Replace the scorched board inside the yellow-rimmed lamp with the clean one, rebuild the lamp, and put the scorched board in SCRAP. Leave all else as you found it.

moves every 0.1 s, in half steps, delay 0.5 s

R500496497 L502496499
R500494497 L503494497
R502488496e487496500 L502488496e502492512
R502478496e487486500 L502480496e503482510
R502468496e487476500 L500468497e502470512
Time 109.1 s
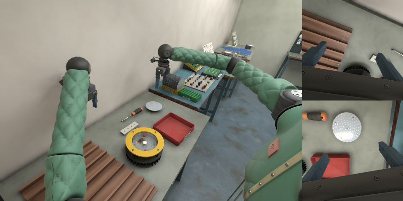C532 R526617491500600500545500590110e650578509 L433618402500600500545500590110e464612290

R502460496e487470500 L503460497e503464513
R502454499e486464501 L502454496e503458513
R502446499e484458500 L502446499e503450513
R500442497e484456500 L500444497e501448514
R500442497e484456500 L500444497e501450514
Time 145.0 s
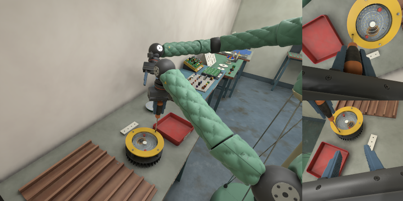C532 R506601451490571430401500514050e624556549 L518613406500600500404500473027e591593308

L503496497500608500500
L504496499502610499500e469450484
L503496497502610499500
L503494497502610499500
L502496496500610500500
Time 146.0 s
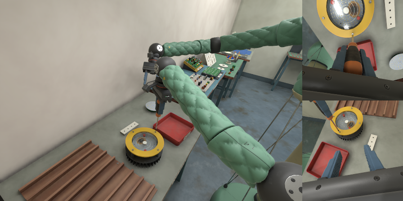C532 R506601451490571430401500514050e624557549 L518611406500600500484500599027e579573295

L500498497502610499500
L502494499502610499500
L503496497500608500500
L502496499500610500500
L500496497500608500500e483466511
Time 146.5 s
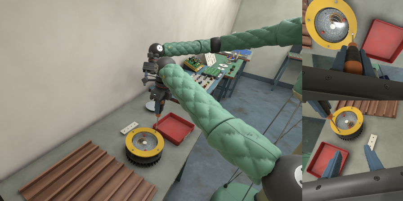C532 R506601451490571430401500514050e624556549 L518611405500600500574500567027e574562292

L500496497500608500500
L500494497501610502500
L502496499500610500500
L502496499500608500500
L502496499500604500500e487474516
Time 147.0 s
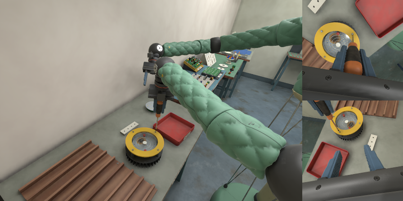C532 R506601451490571430401500514050e625556549 L518611406501600500597499475027e571553290

L502496499502566499500
L502494499
L503498497500504500500
hold
L503498497
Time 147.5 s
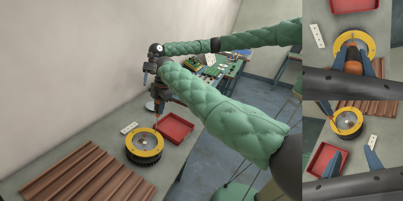C532 R506601451490571430401500514050e625556549 L517611406500600499542499409027e569547290

L503506497500496500500
L502514499500492500500
L502510499501480502500
L503502497501464502500
L503500497500434500500
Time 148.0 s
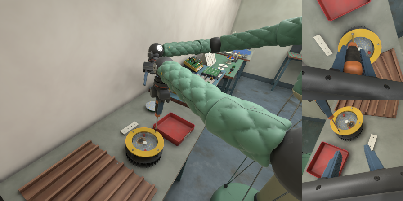C532 R506601451490571430401500514050e625556549 L517611406500600500523499403027e568544290

L503498497500408500500
L502498496500396500500e505528516
L503498495500394500500
L503498495500394500500
L505498496498396501500
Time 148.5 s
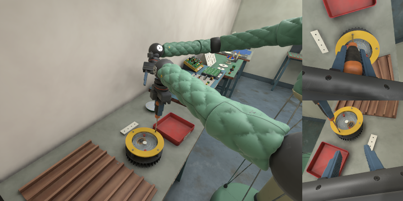C532 R507601451490571430401500514050e625556549 L517613406500600500550500413027e569548290

L505498496500396500500e508532519
L505498496500394500500
L505498496500396500500
L503498497499394498500
L503498497499394498500e507532525
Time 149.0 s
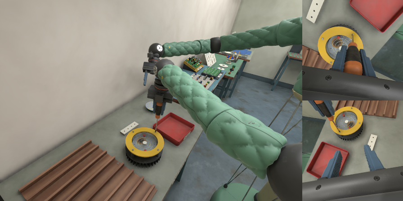C532 R506601451490571430401500514050e624556549 L518613405500600500598500481027e571554290

L503498497499394498500
L503498497499394498500
L504498499499394498500
L503498497500394500500e513536528
L503498497500394500500
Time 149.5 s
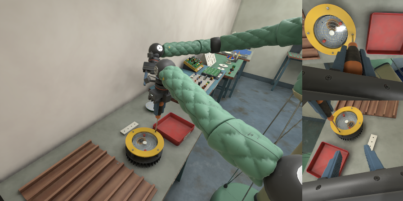C532 R506601451490571430401500514050e624556549 L518613405500600501565500576027e575564292

L502498499499396498500
L503498500499392498500
L502498499499396498500e517538537
L502498499500394500500
L502498499500396500500
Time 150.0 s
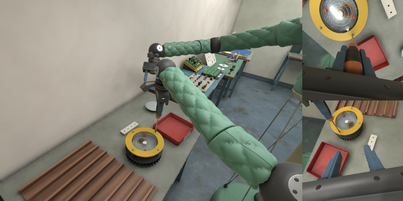C532 R506601451490571430401500514050e624556549 L518613406500600501476499597027e580574295

L503498497500394500500e520540543
L500498497500394500500
L500498497500402500500
L503498497500436500500e511520532
L503498497
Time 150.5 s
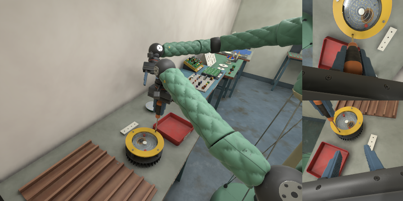C532 R506601451490571430401500514050e624556549 L518613406500600500406500535027e586586302

hold
hold
L502490499499504498500
L502480499497514500500
L503480497498550501500
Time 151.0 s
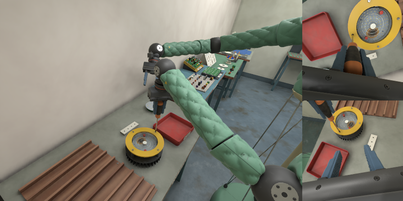C532 R506601451490571430401500514050e624556549 L518613406499600500405500470027e591594308

L506490498500586500500
L505496496502604499500e467450475
L503496497502610499500
L500494497502608499500
L503496500500608500500e470452486
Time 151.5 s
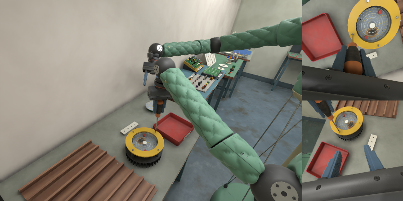C532 R506601451490571430401500514050e624557549 L517611406500600499402500478027e590593308

L503496497500610500500
L503496497502608499500
L502494496502610499500
L503496495500608500500e477456493
L503496497500608500500
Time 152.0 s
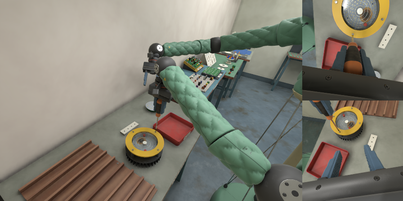C532 R506601451490571430401500514050e624556549 L518611406500600500426500567027e583582300

L502496496500608500500
L502496496500608500500
L500494497500608500500e480460501
L502496499500610500500
L500496497502608499500
